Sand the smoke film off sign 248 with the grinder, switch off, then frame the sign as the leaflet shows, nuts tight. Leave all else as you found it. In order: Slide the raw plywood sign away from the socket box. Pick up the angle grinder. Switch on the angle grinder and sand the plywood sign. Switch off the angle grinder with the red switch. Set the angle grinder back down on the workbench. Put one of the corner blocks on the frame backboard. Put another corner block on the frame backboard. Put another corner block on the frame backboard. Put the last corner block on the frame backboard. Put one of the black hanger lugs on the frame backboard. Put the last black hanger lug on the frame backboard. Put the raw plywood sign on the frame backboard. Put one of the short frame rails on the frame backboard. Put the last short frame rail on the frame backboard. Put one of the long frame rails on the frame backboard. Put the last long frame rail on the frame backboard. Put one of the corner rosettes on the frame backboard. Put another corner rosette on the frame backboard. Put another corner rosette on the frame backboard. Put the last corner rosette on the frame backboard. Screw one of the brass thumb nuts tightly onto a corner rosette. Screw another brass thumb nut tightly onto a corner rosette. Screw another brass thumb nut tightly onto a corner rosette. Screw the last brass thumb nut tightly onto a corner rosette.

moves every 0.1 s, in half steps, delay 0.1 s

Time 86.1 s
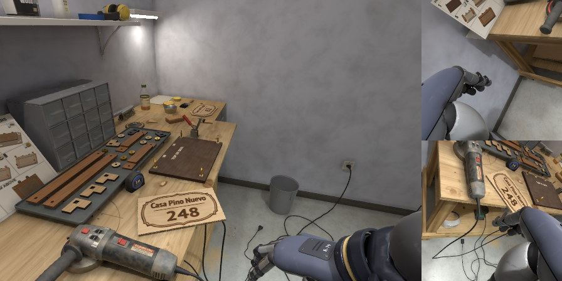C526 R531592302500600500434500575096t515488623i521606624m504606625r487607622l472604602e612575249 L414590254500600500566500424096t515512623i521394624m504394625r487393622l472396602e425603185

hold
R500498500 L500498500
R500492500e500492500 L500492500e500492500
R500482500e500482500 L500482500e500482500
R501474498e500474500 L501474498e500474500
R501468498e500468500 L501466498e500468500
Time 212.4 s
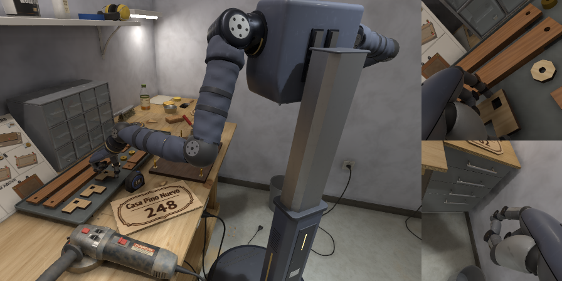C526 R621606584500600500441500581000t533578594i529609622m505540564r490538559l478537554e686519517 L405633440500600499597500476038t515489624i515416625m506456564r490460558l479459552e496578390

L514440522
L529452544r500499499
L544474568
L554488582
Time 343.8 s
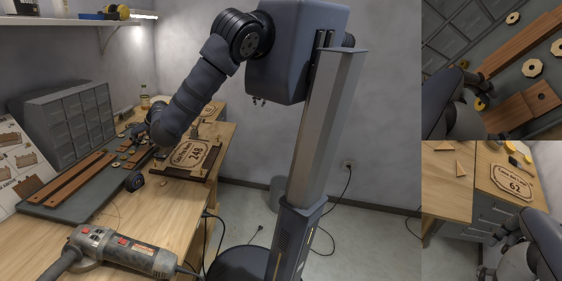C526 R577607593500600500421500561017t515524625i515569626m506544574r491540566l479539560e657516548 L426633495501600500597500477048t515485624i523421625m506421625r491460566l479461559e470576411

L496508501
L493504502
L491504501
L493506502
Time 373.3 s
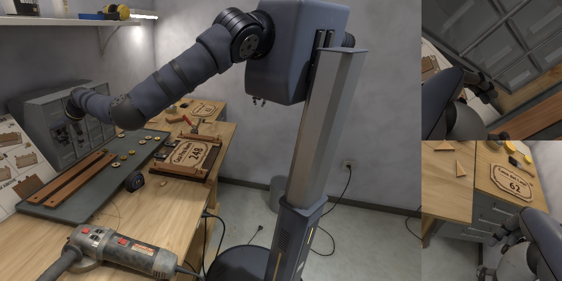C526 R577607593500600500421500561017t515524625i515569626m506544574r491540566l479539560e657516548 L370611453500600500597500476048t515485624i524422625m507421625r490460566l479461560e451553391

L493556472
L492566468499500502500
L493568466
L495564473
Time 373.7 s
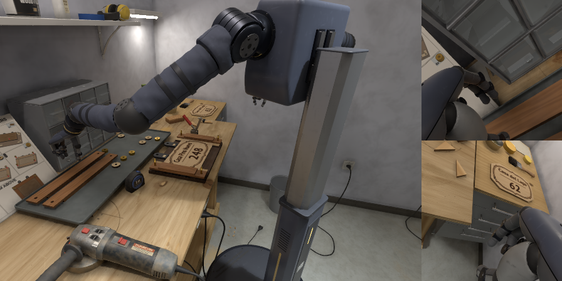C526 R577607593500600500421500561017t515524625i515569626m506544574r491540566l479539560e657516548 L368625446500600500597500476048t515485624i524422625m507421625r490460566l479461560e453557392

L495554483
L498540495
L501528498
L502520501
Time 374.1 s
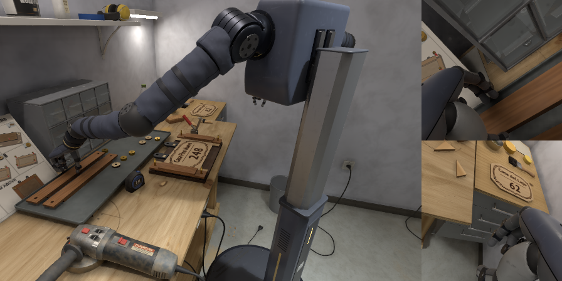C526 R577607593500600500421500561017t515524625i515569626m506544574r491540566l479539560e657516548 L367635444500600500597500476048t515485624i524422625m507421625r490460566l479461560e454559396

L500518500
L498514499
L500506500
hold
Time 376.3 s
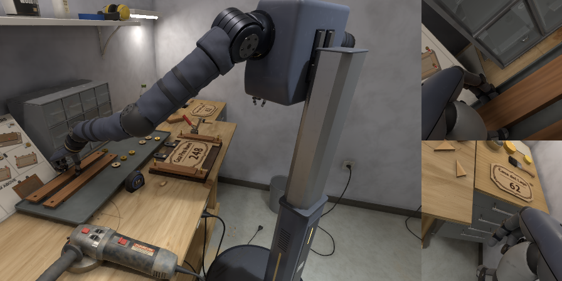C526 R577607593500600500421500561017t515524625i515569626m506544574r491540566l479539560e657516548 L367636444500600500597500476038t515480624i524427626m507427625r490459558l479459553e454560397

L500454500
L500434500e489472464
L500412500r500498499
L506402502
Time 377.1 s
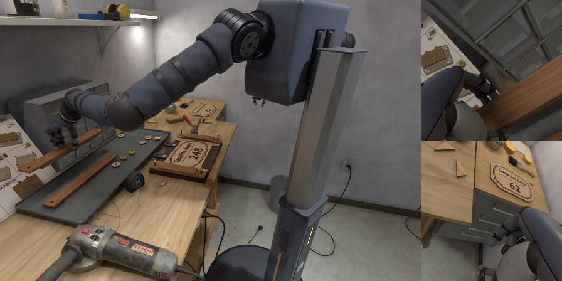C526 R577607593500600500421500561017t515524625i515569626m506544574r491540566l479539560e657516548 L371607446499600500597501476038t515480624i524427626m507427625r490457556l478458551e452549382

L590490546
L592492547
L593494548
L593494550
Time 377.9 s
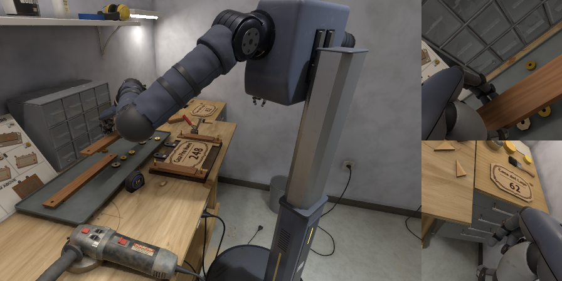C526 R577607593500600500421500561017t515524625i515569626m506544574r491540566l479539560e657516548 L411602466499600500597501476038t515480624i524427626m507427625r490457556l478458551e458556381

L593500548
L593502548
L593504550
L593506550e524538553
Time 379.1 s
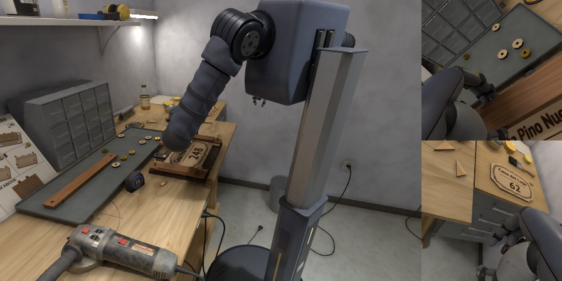C526 R577607593500600500421500561017t515524625i515569626m506544574r491540566l479539560e657516548 L471611497499600499597500475038t515480624i524427626m507427625r490457556l478458551e479581413

L502566501e513506488
L499542497
L501518498
hold
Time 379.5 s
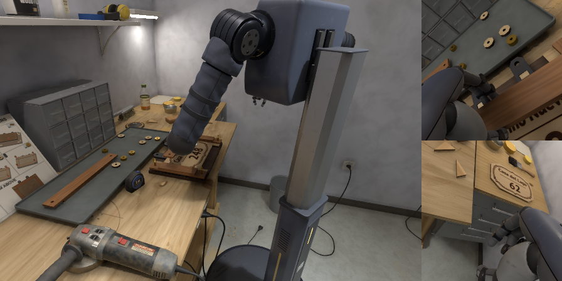C526 R577607593500600500421500561017t515524625i515569626m506544574r491540566l479539560e657516548 L472623498500600499597500475038t515480624i524427626m507427625r490457556l478458551e481582412

hold
hold
L487498502502500501500
L471500505
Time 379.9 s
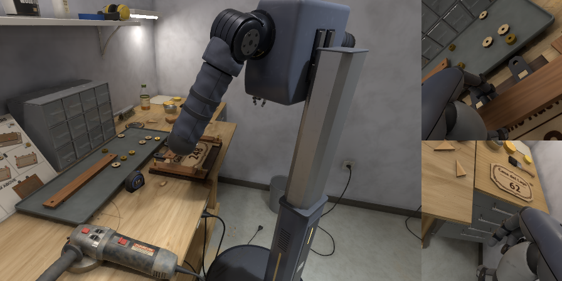C526 R577607593500600500421500561017t515524625i515569626m506544574r491540566l479539560e657516548 L472624498500600499597500475038t515480624i524427626m507427625r490457556l478458551e481582412

L457500508503498499500
L445500511
L440502513
L445504511503500499500
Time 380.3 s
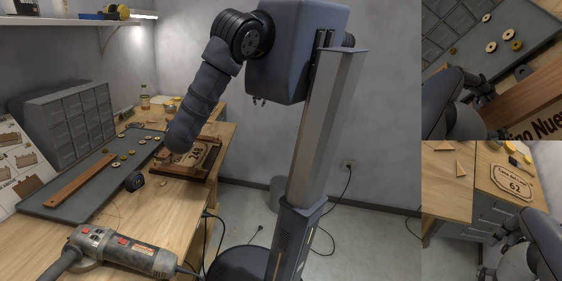C526 R577607593500600500421500561017t515524625i515569626m506544574r491540566l479539560e657516548 L463624499500600501597500476038t515480624i524427626m507427625r490457556l478458551e478581412

L466510507
L484516503
L496510501
L501502498
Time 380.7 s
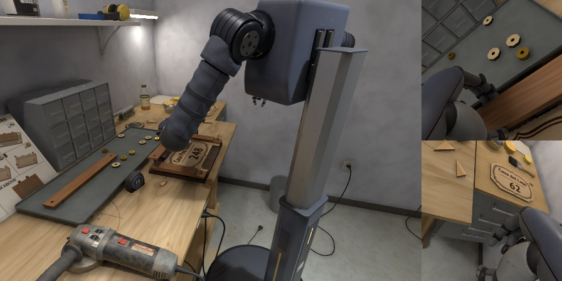C526 R577607593500600500421500561017t515524625i515569626m506544574r491540566l479539560e657516548 L455627501501600502597500476038t515480624i524427626m507427625r490457556l478458551e476579413

hold
hold
L500504500499498502500
L500508500
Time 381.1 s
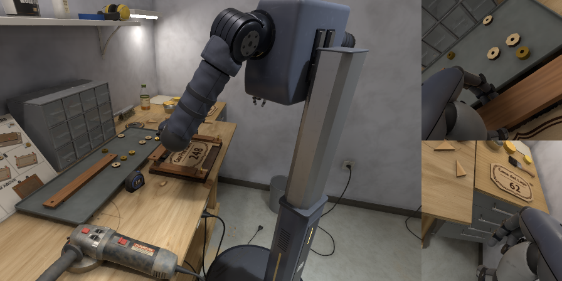C526 R577607593500600500421500561017t515524625i515569626m506544574r491540566l479539560e657516548 L455627501501600502597500476038t515480624i524427626m507427625r490457556l478458551e476579413

L501506503
L499504502
hold
L499502497
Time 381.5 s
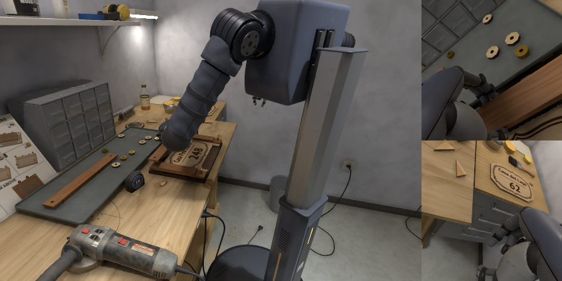C526 R577607593500600500421500561017t515524625i515569626m506544574r491540566l479539560e657516548 L455629502500600502597501477038t515480624i524427626m507427625r490457556l478458551e476580413

hold
L503500497
L503500499e494498500
L503502499
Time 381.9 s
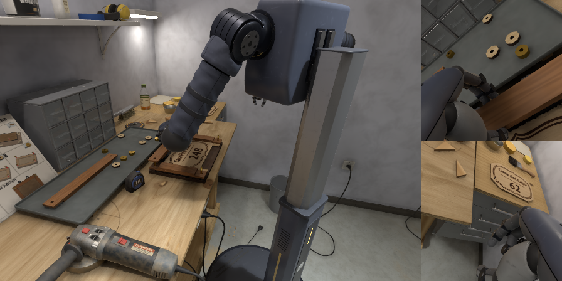C526 R577607593500600500421500561017t515524625i515569626m506544574r491540566l479539560e657516548 L455629501500600502597501477038t515480624i524427626m507427625r490457556l478458551e476580413

L500502500
L499500502
L499500502
L499500502
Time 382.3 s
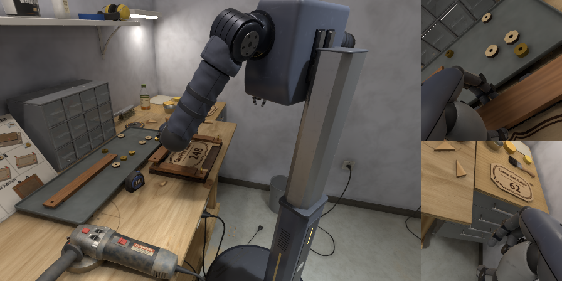C526 R577607593500600500421500561017t515524625i515569626m506544574r491540566l479539560e657516548 L455630501500600502597501477038t515480624i524427626m507427625r490457556l478458551e476580413

L498500499
L499500497
L501504498
L501506498
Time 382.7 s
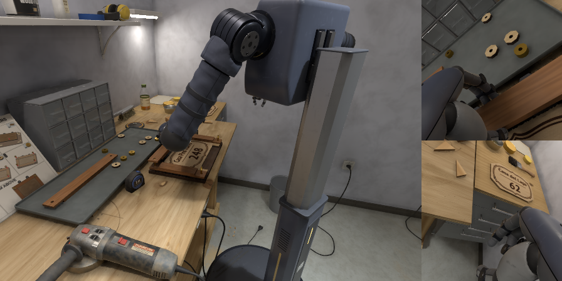C526 R577607593500600500421500561017t515524625i515569626m506544574r491540566l479539560e657516548 L455630501500600502597501477038t515480624i524427626m507427625r490457556l478458551e476580413

hold
L500502500t504471492m498515496
hold
hold
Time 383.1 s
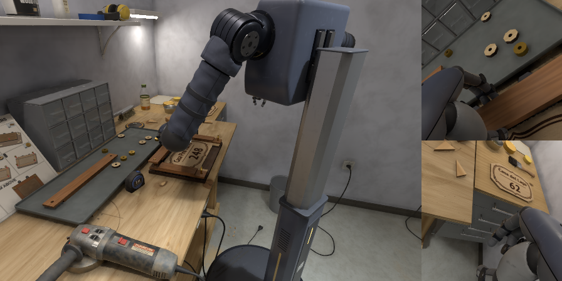C526 R577607593500600500421500561017t515524625i515569626m506544574r491540566l479539560e657516548 L455631501500600502597501477038t515480624i524427626m507427625r490457556l478458551e476580413

L500508500
L498518499
L498518499
L498514499
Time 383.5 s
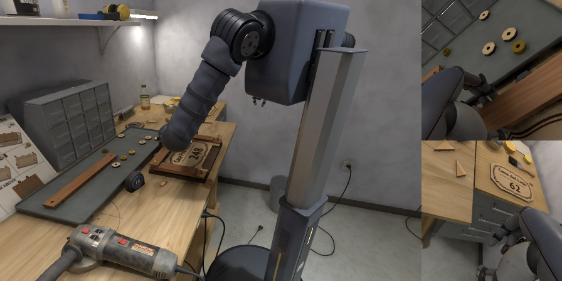C526 R577607593500600500421500561017t515524625i515569626m506544574r491540566l479539560e657516548 L455633502500600502597501476038t516480624i524427626m506427626r490457556l478458551e477580413

L501512498
L501510498
hold
L498502499
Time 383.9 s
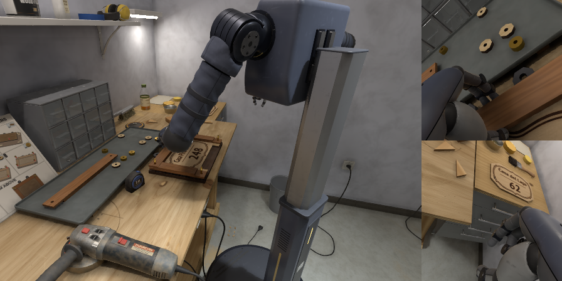C526 R577607593500600500421500561017t515524625i515569626m506544574r491540566l479539560e657516548 L455636501500600502597501476038t516480624i524427626m506427626r490457556l478458551e477581413

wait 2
L498502499t502477495i498511498m500511497
Lt501492499i499504499m500504499
Lt500501500i500499500m500499500
Lt500502500i501498500m500498500
Lt500502500i500496500m500496500
Lt500503500i500495500m500496500
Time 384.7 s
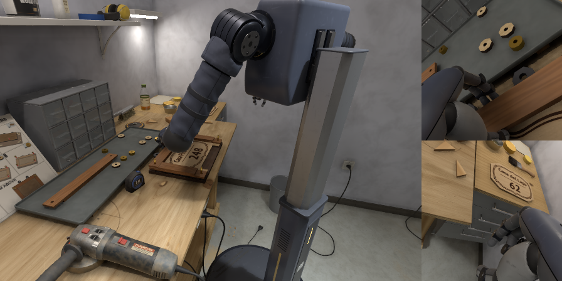C526 R577607593500600500421500561017t515524625i515569626m506544574r491540566l479539560e657516548 L455636501500600502597501477042t515483625i524426626m506426626r490457556l478458551e478581413

Lt500507500i500493500m500493500r500502503l500501504
Lt500505500l500501503
Lt500502500r500502507l501502506
Lm500499500r500500504l500501503
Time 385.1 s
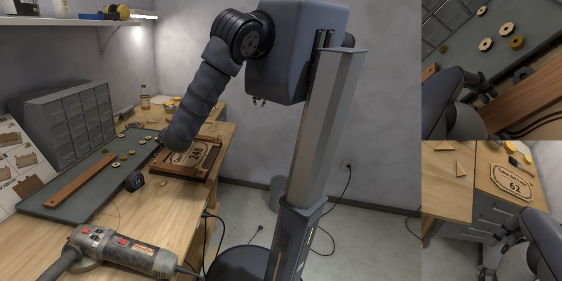C526 R577607593500600500421500561017t515524625i515569626m506544574r491540566l479539560e657516548 L455636501500600502597501477054t515489625i524419626m506419626r490458558l478459553e478581413

L500498500r500500503
L500488500r500500502l500500502
L500474500r500500502
L500458500r500500502
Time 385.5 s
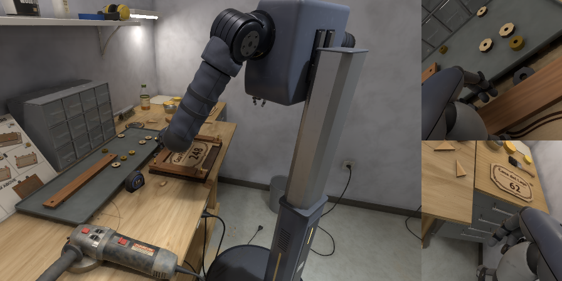C526 R577607593500600500421500561017t515524625i515569626m506544574r491540566l479539560e657516548 L455635501500600502597501477055t515488625i524418626m506418626r490459563l478461557e477580413

L497448497r500500502l501500502
L473458480e474484483
L447476462498500499500r500501501e464476464
L430478452r500501501
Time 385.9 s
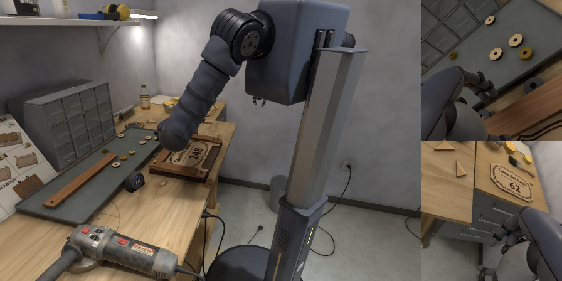C526 R577607593500600500421500561017t515524625i515569626m506544574r491540566l479539560e657516548 L452626500500600502597501477055t515488625i524418626m506418626r490459565l479461559e474579411

L422472445
L419468442
L421468442
L421470442e463456449
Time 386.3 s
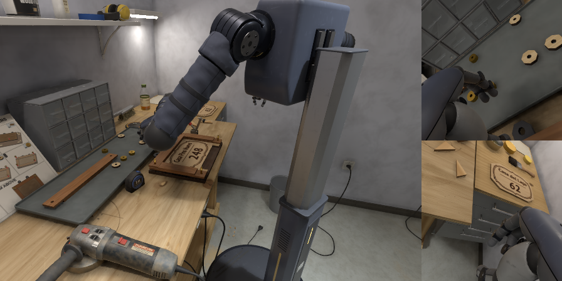C526 R577607593500600500421500561017t515524625i515569626m506544574r491540566l479539560e657516548 L436620488500600501597500477055t515488625i524418626m506418626r490460566l479461560e466572400

L419472442e464452451
L414474442
L415480440
L417482441497500501500
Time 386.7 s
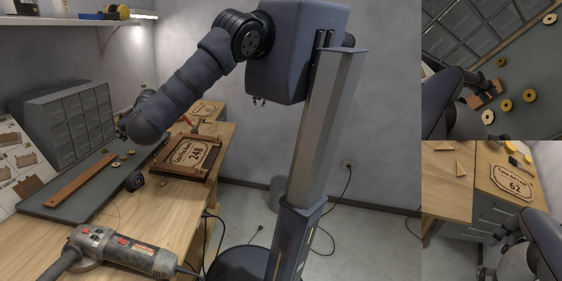C526 R577607593500600500421500561017t515524625i515569626m506544574r491540566l479539560e657516548 L417614475500600501597500477055t515488625i524418626m506418626r490460566l479461560e459562389

L417482441
L417484441
L421486442
L434488453e486466480
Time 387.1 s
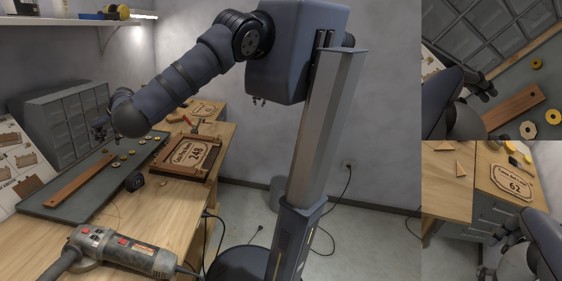C526 R577607593500600500421500561017t515524625i515569626m506544574r491540566l479539560e657516548 L399610462500600500597500476055t515488625i524418626m506418626r490460566l479461560e455553382

L452492466
L476496483
L493498495
hold
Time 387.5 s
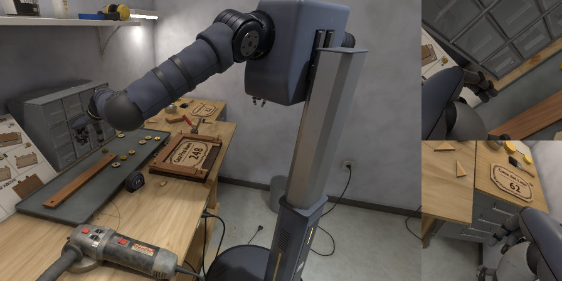C526 R577607593500600500421500561017t515524625i515569626m506544574r491540566l479539560e657516548 L388608454500600500597500476055t515488625i524418626m506418626r490460566l479461560e453548379

hold
L501516492
L497534484
L493552476500502500500
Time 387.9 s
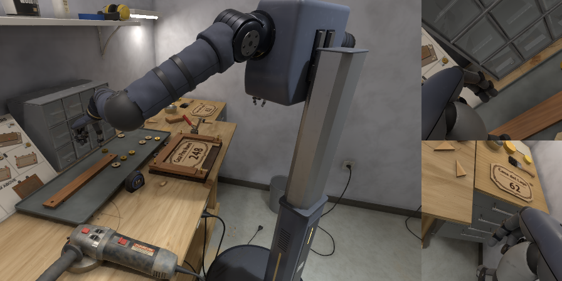C526 R577607593500600500421500561017t515524625i515569626m506544574r491540566l479539560e657516548 L387609454499600500597501476055t515488625i524418626m506418626r490460566l479461560e453548379

L491564471
L492568468
L492566470
L495560479
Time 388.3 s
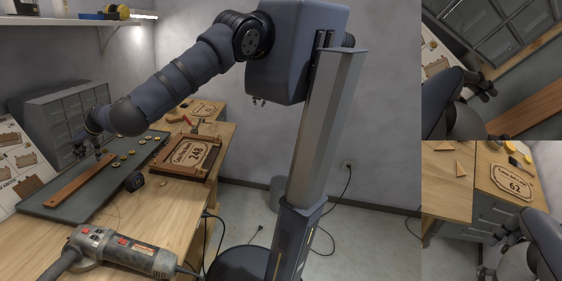C526 R577607593500600500421500561017t515524625i515569626m506544574r491540566l479539560e657516548 L386623448500600500597500476055t515488625i524418626m506418626r490460566l479461560e455552379

L497550490
L499536497500500500500
L500522500
L500518500
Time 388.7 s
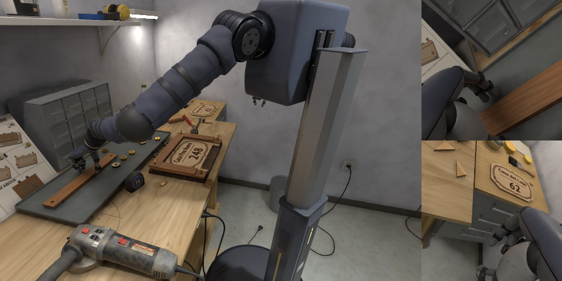C526 R577607593500600500421500561017t515524625i515569626m506544574r491540566l479539560e657516548 L385634445500600500597500475055t515488625i524418626m506418626r490460566l479461560e458556381

L500518500
L500510500
hold
hold
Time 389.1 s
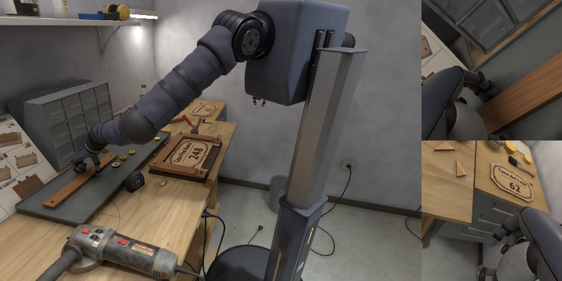C526 R577607593500600500421500561017t515524625i515569626m506544574r491540566l479539560e657516548 L385637445500600500597500475055t515488625i524418626m506418626r490460566l479461560e458558383

Lt500496500i500504500m500505500
Lt500489500i500512500m500513500
Lt500488500i500512500m500513500
Lt500489500i499512500m500511500
Lt500495498i499502499m500503498
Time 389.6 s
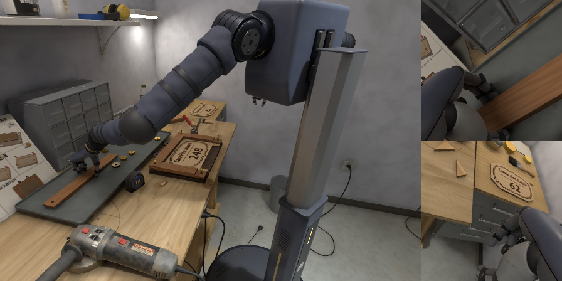C526 R577607593500600500421500561017t515524625i515569626m506544574r491540566l479539560e657516548 L385637445500600500597500476040t515482625i524427626m506427626r490460566l479461560e458558383

Lt501483496i499506498m500507496r500500498l500500498
Lt502472492i498511496m500512494r500500497
L500500500t503470492i498514497m500514495l501500497
Li498515497m499515496r500500497
